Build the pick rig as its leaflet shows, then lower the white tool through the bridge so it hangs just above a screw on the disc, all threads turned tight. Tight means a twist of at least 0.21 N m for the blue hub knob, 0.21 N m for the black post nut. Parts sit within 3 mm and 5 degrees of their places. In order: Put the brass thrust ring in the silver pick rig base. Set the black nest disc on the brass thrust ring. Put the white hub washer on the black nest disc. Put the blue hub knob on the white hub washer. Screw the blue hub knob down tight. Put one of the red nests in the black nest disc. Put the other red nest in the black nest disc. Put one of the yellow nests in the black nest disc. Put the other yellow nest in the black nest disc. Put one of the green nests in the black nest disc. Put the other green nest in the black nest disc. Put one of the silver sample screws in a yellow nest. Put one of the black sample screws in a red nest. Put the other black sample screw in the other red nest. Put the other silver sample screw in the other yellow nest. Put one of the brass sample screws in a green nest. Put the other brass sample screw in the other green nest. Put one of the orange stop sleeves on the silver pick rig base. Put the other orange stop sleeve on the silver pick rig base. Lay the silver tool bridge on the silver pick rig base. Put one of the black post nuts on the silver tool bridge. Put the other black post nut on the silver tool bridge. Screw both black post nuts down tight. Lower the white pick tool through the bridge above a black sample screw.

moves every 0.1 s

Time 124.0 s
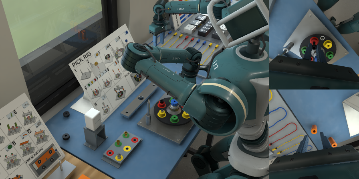C539 R527725617500600500425500434040e596660590 L553728509500600500494500400016e495648467

L499504500
L499508500
L500513500
L500515500
L500515499
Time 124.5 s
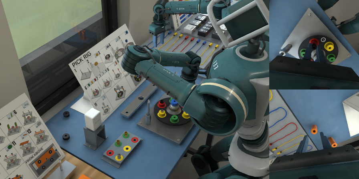C539 R527725618500600500425500434040e596660590 L553734509500600500494500400016e495651468

L500513500500500501500
L500507500
L500502500
hold
hold
L500501500500500500514
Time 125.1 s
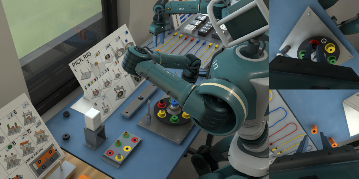C539 R527725617500600500425500434040e596660590 L553736509499600500494500400016e496652469

hold
hold
L499501500
L499496500
L500486500
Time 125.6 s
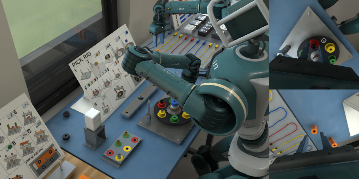C539 R527725618500600500425500434040e596660590 L553735509499600500494500400030e496652469

L496476497
L489471490
L479474479
L469483470
L463492463e478493448
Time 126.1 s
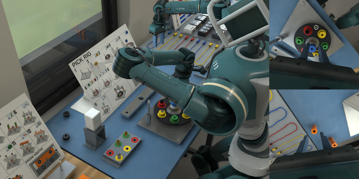C539 R527725618500600500425500434040e596660590 L542723499499600500494500400030e489645455

L461499461e480496443
L461503461e483501440
L460505461e487506437
L460505462e492508436
L460505461e498509434
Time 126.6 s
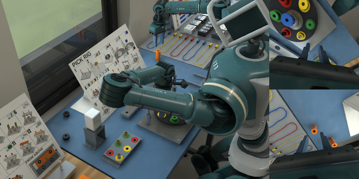C539 R527725618500600500425500434040e596660590 L522725481499600500494500400030e480646422

L460506461500500500500e505511435
L460506461e511513437
L460506461e516513440
L460506462499500500500
L459505461
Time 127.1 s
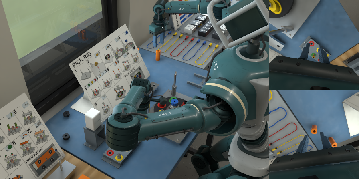C539 R527725617500600500425500434040e596660590 L500728461500600501493501400030e486653388

L460505461
L461506463
L463507466
L471510473
L483514483
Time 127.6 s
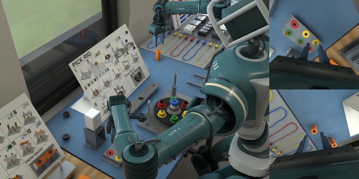C539 R527725617500600500425500434040e596660590 L479732442500600501493501400030e498662370

L492513492
L497507498
hold
hold
hold
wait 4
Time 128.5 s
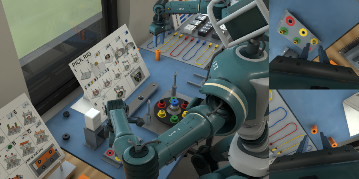C539 R527725617500600500425500434040e596660590 L478735441499600500494500400030e498663369

L501507500
L501514500
L500516500
L500513500
L500507500
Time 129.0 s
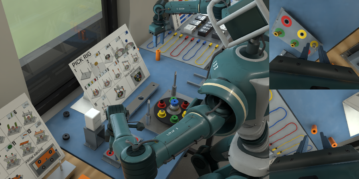C539 R527725617500600500425500434040e596660590 L478741441500600500493500400030e497664370

hold
L500500500
L500500500500500500470
hold
hold
hold
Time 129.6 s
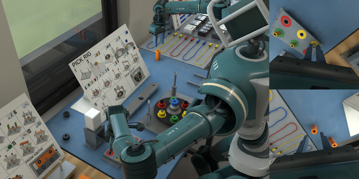C539 R527725617500600500425500434040e596660590 L478741441499600500494500400014e497664370

hold
hold
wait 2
L500490500
L501480501
L506474505500499500500
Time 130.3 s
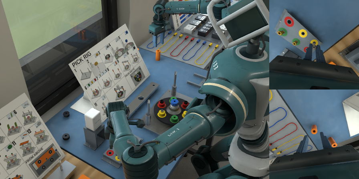C539 R527725617500600500425500434040e596660590 L479736441499600500494500400013e498664369

L513473510500497500500
L524480518500495500500
L533488526499493500500
L539494530499492500500
L540496531500492499500
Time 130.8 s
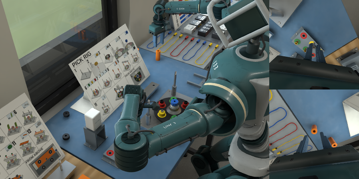C539 R527725618500600500425500434040e596660590 L495728453499600499505499400013e492660377

L541496531501491499500e478485538
L542496532501491499500e478484545
L542496532501491500500e480484552
L541496532500491500500e483486558
L541495532500491500500e486488560
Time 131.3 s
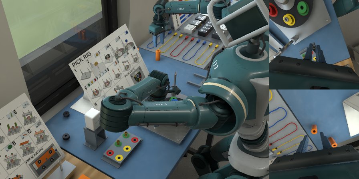C539 R527725618500600500425500434040e596660590 L517726469499600499521499402013e481651403

L541496531501491499500e494490563
L541496532501491499500
L541496532500491499500
L540496532500491500500
L540497532501492500500
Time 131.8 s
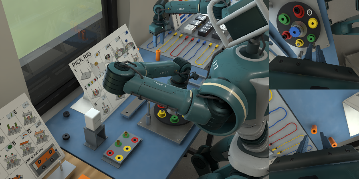C539 R527725618500600500425500434040e596660590 L540724485499600499537499407013e482647438

L536500528501493500500e517495552
L529503523501494499500
L518509515501496499500
L510514508500497500500
L504510503
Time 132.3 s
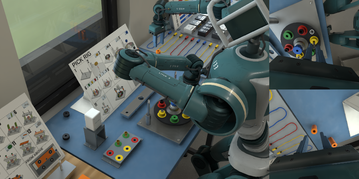C539 R527725617500600500425500434040e596660590 L551727493500600499544499410013e489648458

hold
hold
hold
hold
L499503500
L499506500
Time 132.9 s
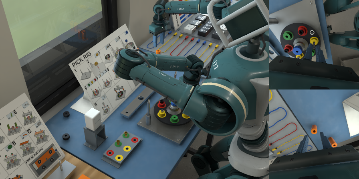C539 R527725617500600500425500434040e596660590 L552728494500600499544499410013e489649459

L500507500
L500507500
L500511500
L500515500
L500514500
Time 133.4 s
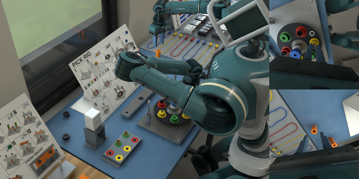C539 R527725617500600500425500434040e596660590 L552734494500600499544499410013e489652460

L500509500501500499500
L500504500
L500501500500500500500
L500501500
hold
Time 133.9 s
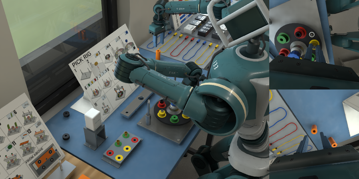C539 R527725618500600500425500434040e596660590 L552736494500600500544500410013e489654461

L500501500500500500513
hold
hold
hold
L500498500
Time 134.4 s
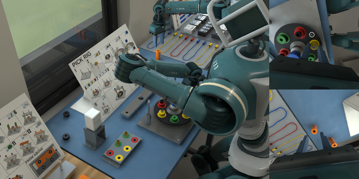C539 R527725617500600500425500434040e596660590 L552736494500600500544500410026e489654461

L500491500
L498482498500502500503
L491478493500506500500
L482478486500512500500
L472486479500518500500
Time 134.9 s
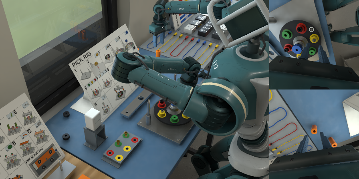C539 R527725618500600500425500434040e596660590 L548728491500600500536500407029e487649453

L463495473500524500500
L457501472500526500500
L455502474500527500500e491503439
L454502476500528500500e497501440
L452502479500528501500e501505444
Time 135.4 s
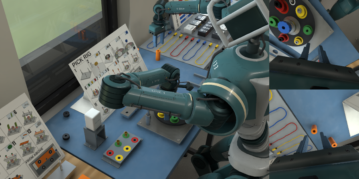C539 R527725618500600500425500434040e596660590 L525727478501600501489501401029e480649421

L451502482499527501500e503509450
L450503484499528501500e506507458
L450505487500528500500
L449506490500527500500
L453508493500525501500
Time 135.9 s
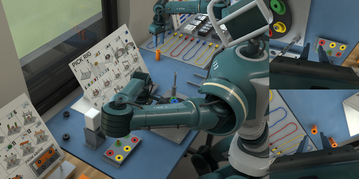C539 R527725617500600500425500434040e596660590 L498729471501600501443501418029e482654399

L459510495500522501500
L472513498499515501500
L486515500499508501500
L495510501
L499503500501501500500
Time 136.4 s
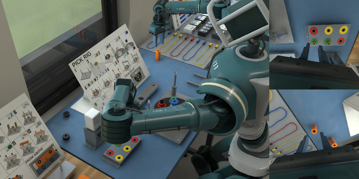C539 R527725618500600500425500434040e596660590 L485735470500600500425500434029e482657397

hold
hold
L500508501
L500515501
L500516500
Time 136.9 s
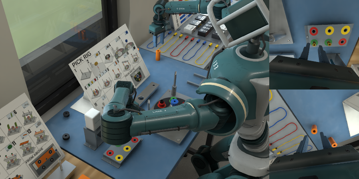C539 R527725618500600500425500434040e596660590 L485738470500600501425501434029e482659398

L500512500
L500507500
hold
hold
L500500500500500500471
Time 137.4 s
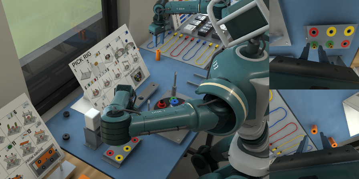C539 R527725617500600500425500434040e596660590 L485742470500600501425501434029e481660398

hold
hold
hold
hold
hold
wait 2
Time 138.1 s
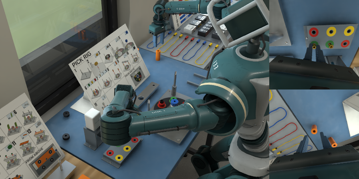C539 R527725617500600500425500434040e596660590 L485742470500600501425501434013e481660398

L500491500
L501481502e502489499
L504473508
L508472517
L516477530
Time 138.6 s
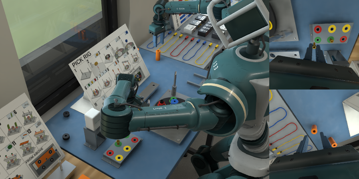C539 R527725617500600500425500434040e596660590 L488730475500600501425501434013e482655400

L525486539
L531491543
L534493543e497489552
L537493540
L539493538
